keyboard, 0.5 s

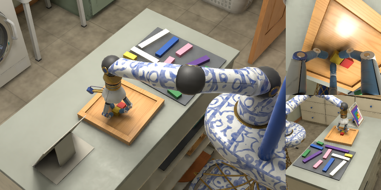R -122 1278 1033, -1 100 -3, 57 4 82, 31, tips 0 -23 133, 21 11 133, -21 12 133. Base. Camera 1315, -1 75 66, 100 1 0

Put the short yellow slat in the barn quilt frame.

> z8 thumb 0 -8 0 index 11 6 1 middle -10 6 1
